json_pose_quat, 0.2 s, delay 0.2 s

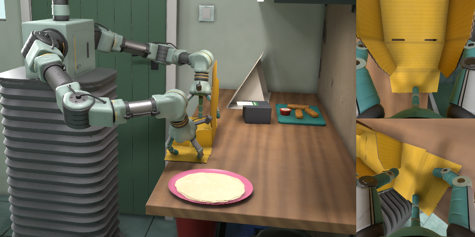R 566 -205 32, 12 60 -79, -14 -78 -62, 80, tips 0 -48 147, 42 25 146, -42 24 147. L 540 172 38, 0 -30 -95, -84 -52 16, 142, tips 0 92 139, 81 -48 138, -76 -44 141. Base. Camera 808 -1656 558, -18 94 -28, 98 20 2
{"right": {"position": [0.566, -0.205, 0.032], "rotation": [0.324, -0.942, 0.086, -0.033], "gripper": 0.080, "thumb": [0.000, -0.048, 0.147], "index": [0.042, 0.025, 0.146], "middle": [-0.042, 0.024, 0.147]}, "left": {"position": [0.540, 0.172, 0.038], "rotation": [0.134, 0.869, -0.471, 0.074], "gripper": 0.142, "thumb": [0.000, 0.092, 0.139], "index": [0.081, -0.048, 0.138], "middle": [-0.076, -0.044, 0.141]}, "base": [0.000, 0.000, 0.000]}

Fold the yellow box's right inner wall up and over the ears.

{"right": {"position": [0.565, -0.204, 0.020], "rotation": [0.325, -0.941, 0.088, -0.034], "gripper": 0.099, "index": [0.049, 0.031, 0.147], "middle": [-0.053, 0.040, 0.146]}, "left": {"position": [0.541, 0.172, 0.035], "rotation": [0.147, 0.865, -0.472, 0.090], "thumb": [-0.002, 0.078, 0.146], "index": [0.074, -0.040, 0.143], "middle": [-0.059, -0.032, 0.148]}}
